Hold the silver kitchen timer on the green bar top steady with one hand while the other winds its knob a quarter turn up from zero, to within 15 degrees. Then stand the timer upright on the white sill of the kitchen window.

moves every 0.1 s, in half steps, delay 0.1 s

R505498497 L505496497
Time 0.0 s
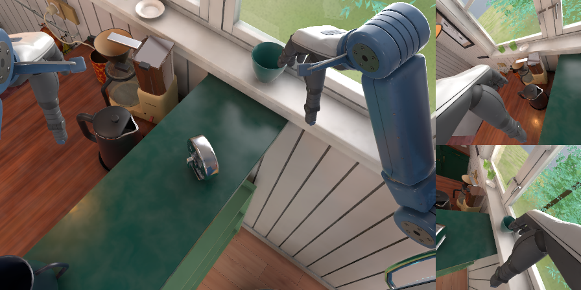C560 R555644373501600500476500597136t521485675i530648677m506649678r482650673l460647646e626667307 L433634351500600500524500403136t521515675i530352677m506351678r482350673l460353646e430632228

hold
R502498498i501500500m501500500r500485502l500497502
Ri503500500m502500500r501441491l502469509 L502498498
Rm503500500r502416458l509424494
Ri503501500r503428424l511413455
Rr501466432l506444432
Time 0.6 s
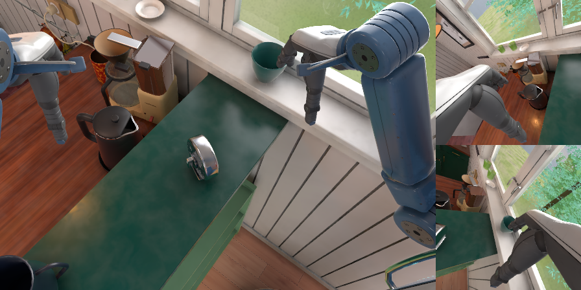C560 R555644373501600500476500597136t521485675i532648677m508649678r483591662l463611655e626666307 L433635351500600500524500403136t521515675i530352677m506351678r482350673l460353646e430632228

Rr501493463l502483450
Rr501500491l499502478
Rr501500498l501501495
Rl501501496 Li499500500m500502500
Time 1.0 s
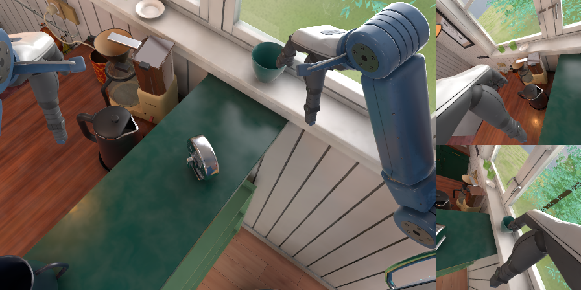C560 R555644373501600500476500597136t521484675i534648677m509649678r485557595l469555589e626666307 L433634351500600500524500403136t521515675i530352677m506351678r482350673l460353646e430632228

Li497500500m500527498r500515502l500503502
Rl501500498 Li494500500m501563479r501559491l502531509
Li493500499m502578446r502584458l509576494
Lm503557439r503573424l511587455
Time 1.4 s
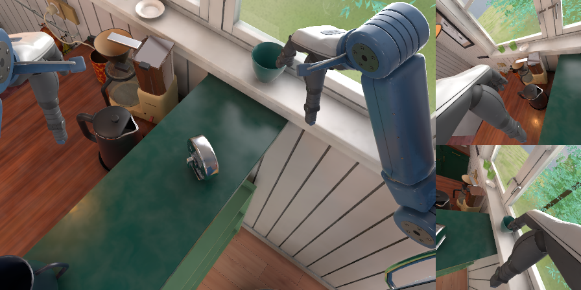C560 R555644373501600500476500597136t521484675i534648677m509649678r486557594l470556586e626666307 L433635351500600500524500403128t521515675i527352677m506381674r482372674l460361650e430632228

Lm502525455r501535433l506556432
Lm501505482r501508468l502517450
Lm500502491r501500496l501500480
Li499499500m500500493r501499496l501499494
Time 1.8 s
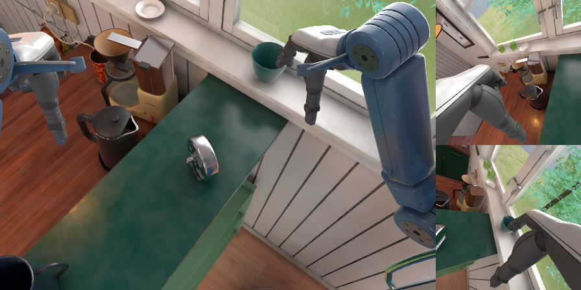C560 R555644373501600500476500597136t521484675i534648677m509649678r486557594l470555585e626666307 L433634351500600500524500403097t521516675i522357678m509438612r485444598l469446592e430632228

R495502493502496500500 Lt500497501i499502500m500500495l501499495
R485506484506492501500 Lt500495501i500503500
R471514471512488503500 Lt500496501i500506500
R457522462518482502500 Lt500496501i500505500
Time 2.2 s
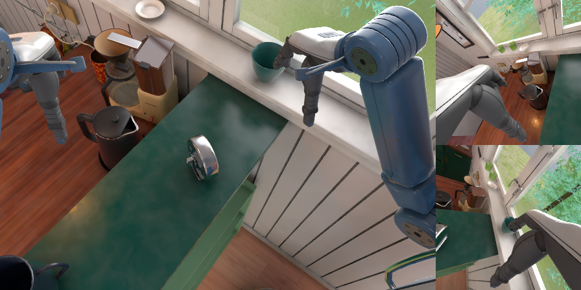C560 R553645372501600502473499596136t521484675i534648677m509649678r486557594l470555585e627667306 L433635351500600500524500403093t522513676i521359678m509438606r486443594l470445585e430632228

R443530451520478502500 Lt500494500i500505500
R434534445521476505500 Li500505500
R429538441521478507500 Lt500496500i500505500
R425538441523482509500 Lt500496500i500505500
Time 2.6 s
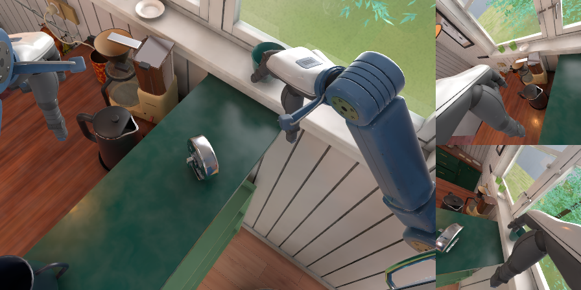C560 R541651363499599516460485590136t521484675i534648677m509649678r486557594l470555585e632671299 L433634351500600500524500403082t522506677i521366678m509438606r486443594l470445585e430632228

R423538440521486509500 Lt500495500i500505500
R423538438519492508500 Li500505500
R426534443517498508500 Lt500496500i500505500
R432532446515502507500 Lt500495500i500505500
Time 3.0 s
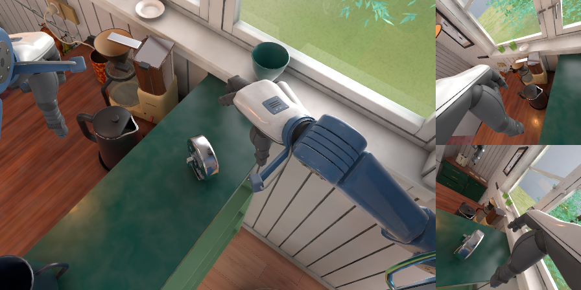C560 R524658352493595530452470582136t521484675i534648677m509649678r486557594l470555585e633674290 L433634351500600499524500403074t522501677i522372678m509438606r486443594l470445585e430632228

R440526454513502507500 Li500505500
R451522461509502506500 Lt500495500i500505500
R464516470505502503500 Lt500495500i500505500
R475510476 Lt500495500i500505500
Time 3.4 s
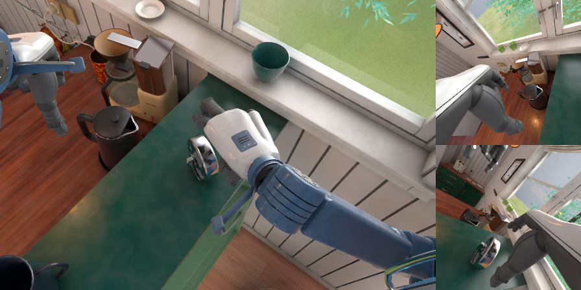C560 R510665343490591539455461580136t521484675i534648677m509649678r486557594l470555585e628675281 L432635350500600500524500403066t522496677i522379678m509438606r486443594l470445585e430632228

R485506484502500502500 Lt500495500i500505500
Lt500495500i500505500
Lt500495500i500505500
Lt500495500i500505500
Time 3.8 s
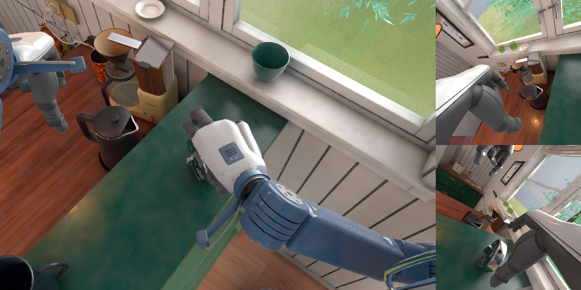C560 R506666340489591541456459580136t521484675i534648677m509649678r486557594l470555585e626675279 L433635351500600500524500403057t522490677i522385678m509438606r486443594l470445585e430632228

Lt500495500i500505500
R502498498 Lt500495500i500505500
Lt500495500i500505500
R501510506 Lt500495500i500505500
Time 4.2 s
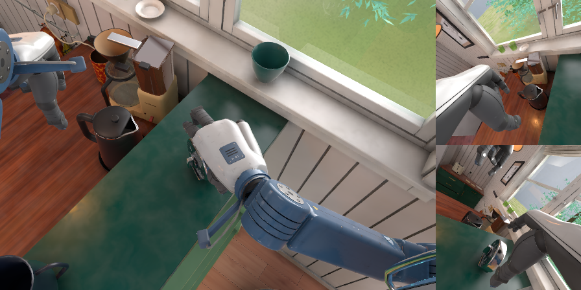C560 R506666340489591541456459580136t521484675i534648677m509649678r486557594l470555585e626675279 L433634351500600500524500403048t522484677i522391678m509438606r486443594l470445585e430632228

R500528516 Lt500495500i500505500
R498548526498500500500 Lt499495500i499505500
R496564530 Lt499495500i499505500
R496566530 Lt500495500i500505500
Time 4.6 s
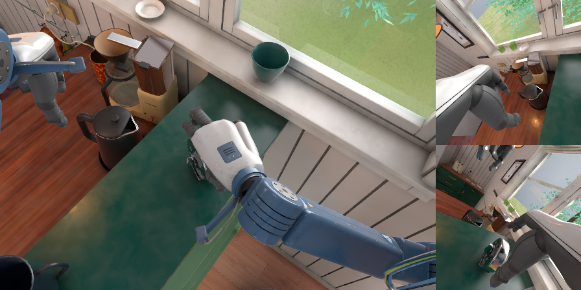C560 R505672343490591540455460580136t521484675i534648677m509649678r486557594l470555585e627676279 L433635351500600500524500403039t522478677i522396678m509438606r486443594l470445585e430632228

R496560526 Lt500495500i500506500
R498546520 Lt500495500i500506500
R499536512 Lt500495500i500506500
R501520506 Lt500495500i500506500
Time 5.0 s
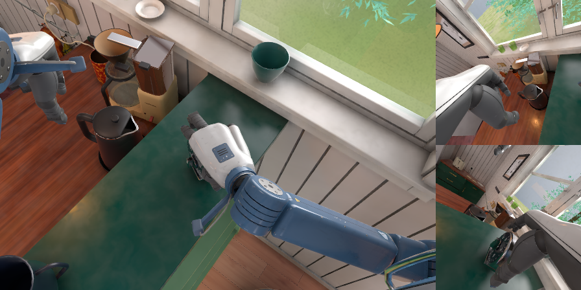C560 R503685349490591540455460580136t521484675i534648677m509649678r486557594l470555585e629676280 L433635351500600500524500403030t521472677i522402678m509438605r486443594l470445585e430632228

Lt501495500i500506500
Lt500495500i500506500
Lt500495500i500506500
Lt500495500i500507500
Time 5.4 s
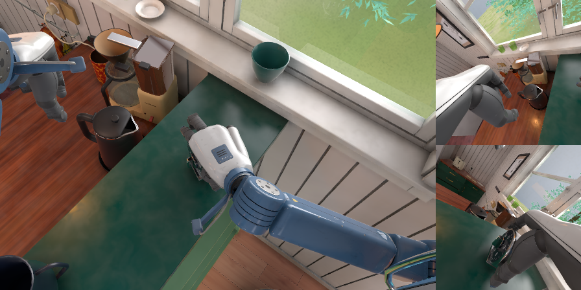C560 R503688351490591540455460580136t521484675i534648677m509649678r486557594l470555585e630676280 L433634351500600500524500403021t521466677i522409679m509438605r486443594l470445585e430632228

Lt500495500i500507500
Rt500501500i500499500m500499500 Lt500495500i500501500
Rt500504501i500496501m500496500 L509498498503500505500t500501500i499490499
Rt500504501i500495500m500495500 L516500501507502514500t500505500i499486500
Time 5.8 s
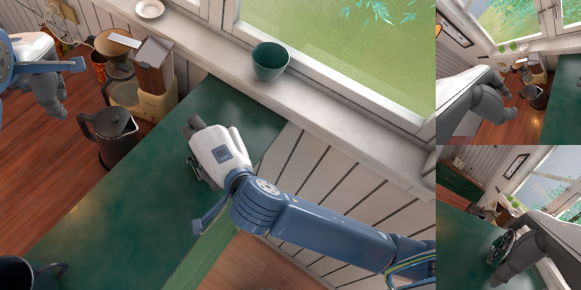C560 R503688351489591540455460580136t521485675i534647678m509649678r486557594l470555585e630676280 L433635351500600500524500403012t521460677i522416679m509438606r486443594l470445585e430632228

Rt500506501i500499499m500495500 L523502505512504521500i499488500
Rt500507501i500503498m500495500 L529504506514504528500
Rt500506500i500509497m500495500 L533506507516506532500
Rt500505500m500495500 L537508510517508534500
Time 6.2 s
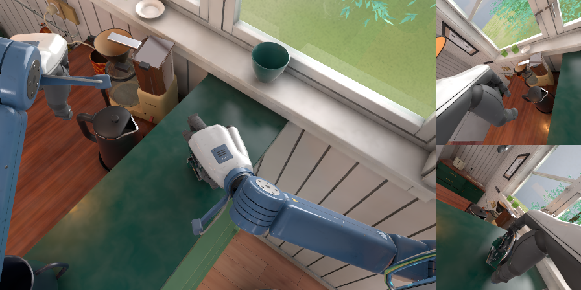C560 R503688351489591540455460580127t522492677i533637680m509643678r486557594l470555585e630676280 L435635352486599507521510403023t521465677i522403678m509438606r486443594l470445585e432634225

Rt500504500m500495500 L537510510515510534500
Rt500505500i501507498m500495500 L535510510515512534500
Rt500505500m500495500 L533512509515514534500
Rt500499500m500495500 L533512507513516534500
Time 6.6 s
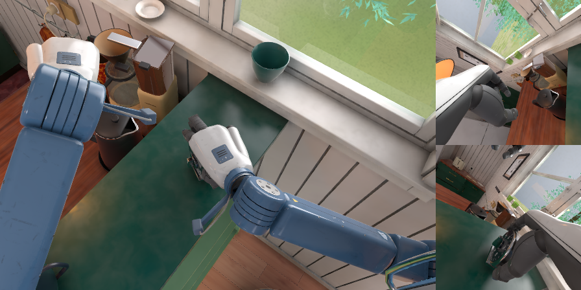C560 R503688350489591540455460580120t522497677i533641679m509637678r486557594l470555585e630676280 L441637356463591519510525404024t521465677i522403678m509438606r486443594l470445585e435637220

Rt500498500m500495500 L534514505513518534500
Rm500495500 L534512505514520532500
Rm500495500 L532514505512522529500
Rt500506501i499500500m500498500r500500499l500500499 L530514504512524527500
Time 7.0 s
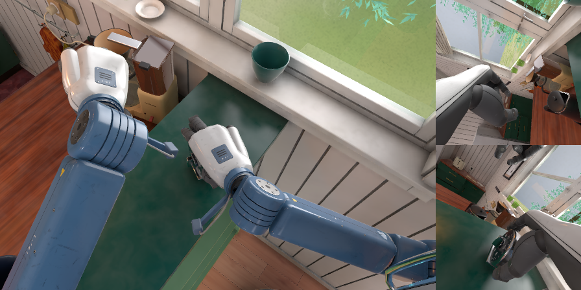C560 R503688351489591540455460580119t521497677i534644679m508631678r486557594l470555585e630676280 L446639358446577533491534406024t521465677i522403678m509438606r486443594l470445585e438640213

Rt500516502i500495502m500494500r500500496l500500497 L528514502512526527500
Rt501526501i500490502m500490499l501500496 L529514500511528527500
Rt501526500i500490502m500488499r500500496l501501496 L525514499511528525500
R504498499t500524500m500486499r500500496l501501496 L523514499511530523500i500499500
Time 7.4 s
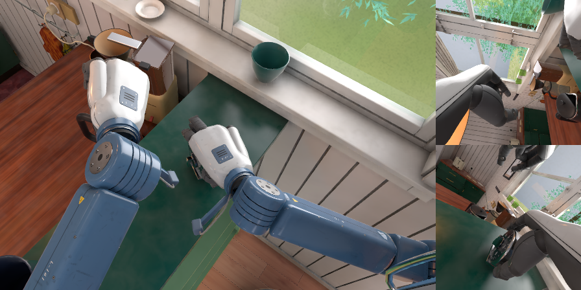C560 R503688350489591540455460580111t522502678i533638680m508631678r486557591l470556582e630676280 L452642360439562550467537413024t521465677i522403678m509438606r486443594l470445585e438638204

R504498499t500523500i499494501m500485499r500500496l501501496 L523516497512530521500
Rr500501496 L521514496512532521500
Rr500501496l500501497 L519514496512532521500
Rr500501496l500501497 L518514494512532521500
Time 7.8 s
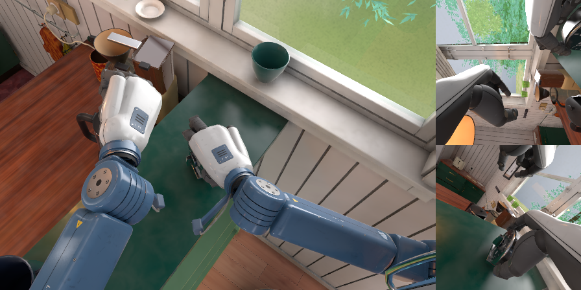C560 R503688351489591540455460580109t523504677i533637680m508632678r486557586l470557578e630676280 L457644361443547567443536426024t521465677i522402678m509438606r486443594l470445585e437633195

L516516491510532519500
Rr500501497l500501497 L516516491510532519500
L514514491510532519500
Rr499502498l500501498 L513514488510532519500
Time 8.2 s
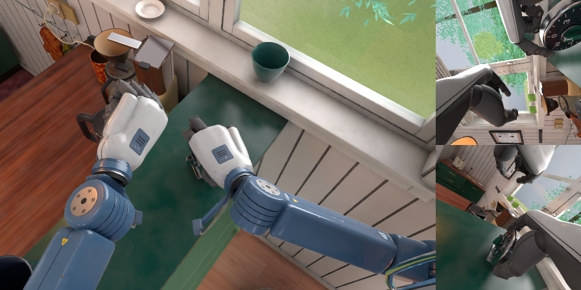C560 R503688351489591540455460580109t523504677i533637680m508632678r486558582l470558575e630676280 L461647361454532583422531445024t521465677i522402678m509438606r486443594l470445585e436629188

L511514488511532517500
L511514488511532517500
Rr500502499 L509514486511532517500
L507514485508532518500
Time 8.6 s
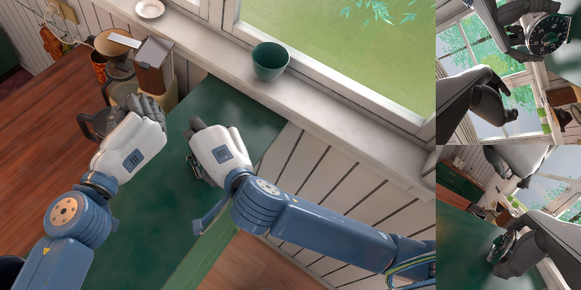C560 R503688351489591540455460580109t523504677i533637680m508632678r486559580l469559573e630676280 L465650359472520594408523468024t521465677i522402678m509438606r486443594l470445585e436627185

L506512483508532518500
L503510484509534516500
L502512482509534516500
L500510482508532518500
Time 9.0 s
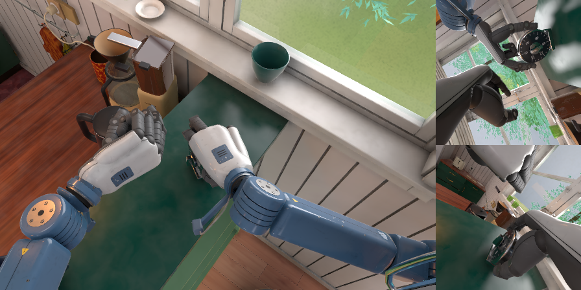C560 R503688351489591540455460580109t523504677i533637680m508632678r486561580l469559573e630676280 L467653356494511599401512493024t521465677i522402678m509438606r486443594l470445585e434624186

L500508482508532518500
L500508482506534518500
L498510479504534517500
L498510479504534517500
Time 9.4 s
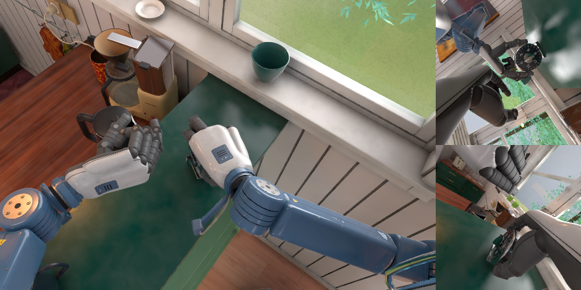C560 R503688351490591540455460580109t523504677i533637680m508632678r486561580l469559573e630676280 L469656351518505598402498518024t521465677i522402678m509438606r486443594l470445585e429621191

L501508478502534517500
L501508478502534517500
L503510478499534516500
L505512477494534517500
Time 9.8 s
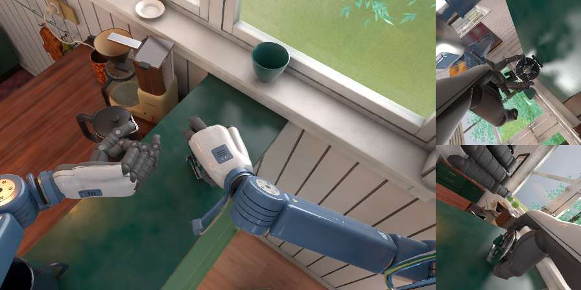C560 R503688351490591540455460580109t523504677i533637680m508632678r486561580l469559573e630676280 L469659346541505591410485541024t521465677i522402678m509438606r486443594l470445585e424616198

L507512479490534516500
L509516479486534515500
L510520482481532512500
L511522486475530511500
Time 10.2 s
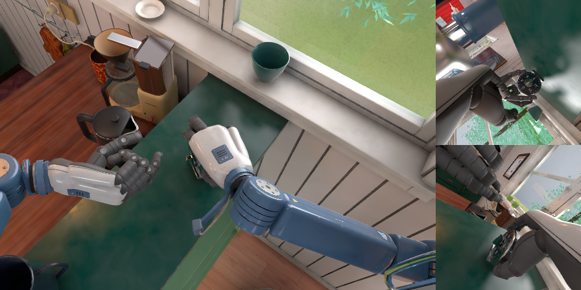C560 R503688351490591540455460580109t523504677i533637680m508632678r486561580l469559573e630676280 L472664340561516577425479563024t521465677i522402678m509438606r486443594l470445585e420612207

L516522491474528509500
L517522498474526507500
L512514501480516506500
L507502504489506504500
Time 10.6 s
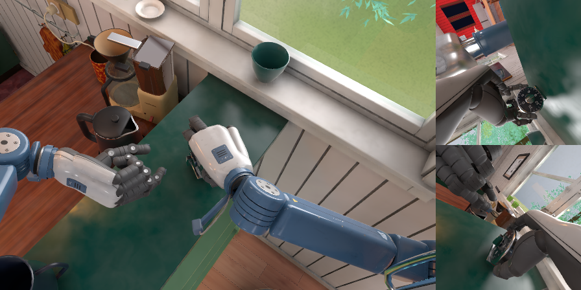C560 R503688351490591540455460580109t523504677i533637680m508632678r486561580l469559573e630676280 L474671336574532559442488580024t521465677i522402678m509438606r486443594l470445585e420616220

hold
L504496499500500500500
R503498497
L506504499496504501500
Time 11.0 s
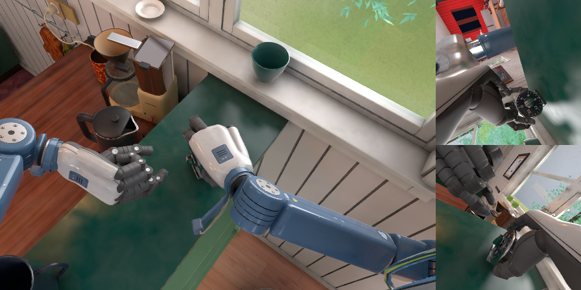C560 R503688351490591540455460580109t523504677i533637680m508632678r486561580l469559573e630676280 L475672336576535555444491582024t521465677i522402678m509438606r486443594l470445585e420617223

L512514503487510501500
L515524507484512499500
L518528510486512499500
L515522505492508500500
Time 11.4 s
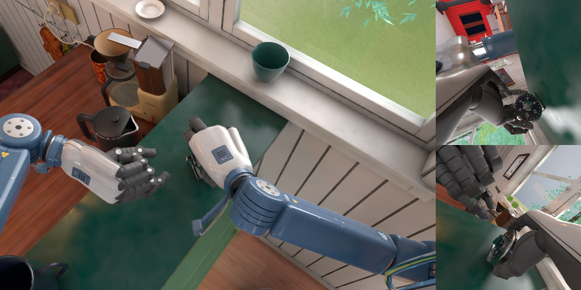C560 R503688350490591540455460580109t523504677i533637680m508632678r486561580l469559573e630676280 L476675336579539548449497586024t521465677i522402678m509438606r486443594l470445585e422620229

hold
hold
hold
L512506503498500500500
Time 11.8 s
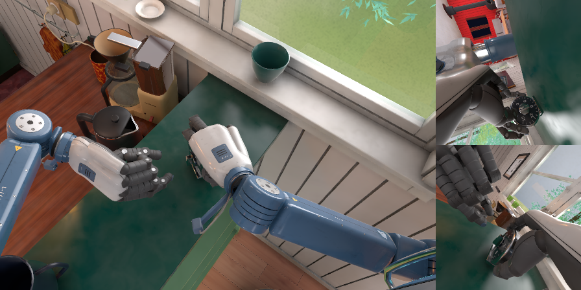C560 R503688351490591540455460580109t523504677i533637680m508632678r486561580l469559573e630676280 L478678337580540544452500588024t521465677i522402678m509438606r486443594l470445585e424623232

L522516513496502499500
L532526521492504498500
L538528525492506498500
L542530523494504499500
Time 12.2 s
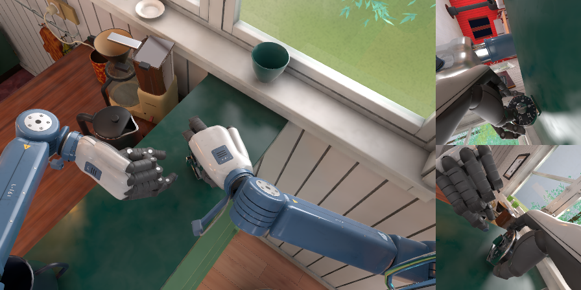C560 R503688350490591540455460580109t523504677i533637680m508632678r486561580l469559573e630676280 L481682339581541542453503588024t521465677i522402678m509438606r486443594l470445585e427627237

L540524521496502499500
L537514516
L532506513
L527502508500500502500
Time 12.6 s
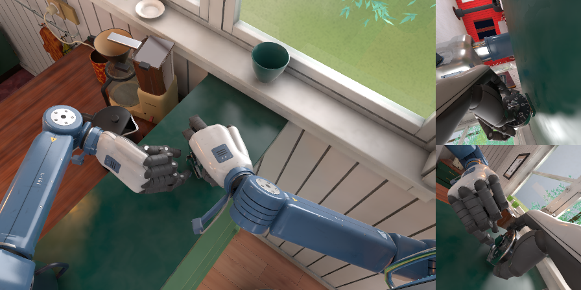C560 R503688351490591540455460580109t523504677i533637680m508632678r486561580l469559573e630676280 L489687344583541538456507589024t521465677i522402678m509438606r486443594l470445585e432632244

L521500507
hold
hold
hold
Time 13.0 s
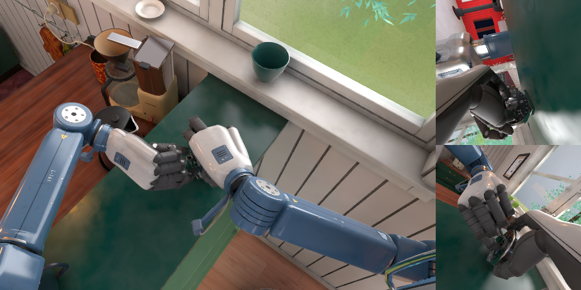C560 R503688350490591540455460580109t523504677i533637680m508632678r486561580l469559573e630676280 L493688346583541538456507589024t521465677i522402678m509438606r486443594l470445585e433634246

hold
hold
L505498497
L507496497
L509496496
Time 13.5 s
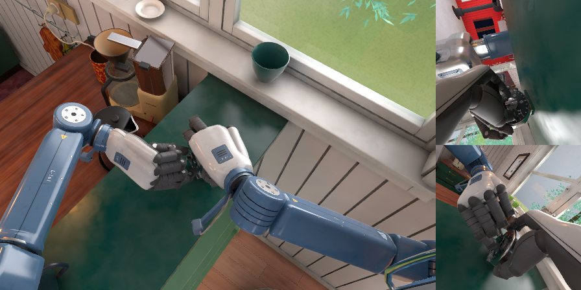C560 R503688351490591540455460580109t523504677i533637680m508632678r486561580l469559573e630676280 L493688346583541538456507589024t521465677i522402678m509438606r486443594l470445585e433633246

hold
hold
L503496497t500499500i499501500
L499496496t500495500i499504500
L493498492t500494500i500506500
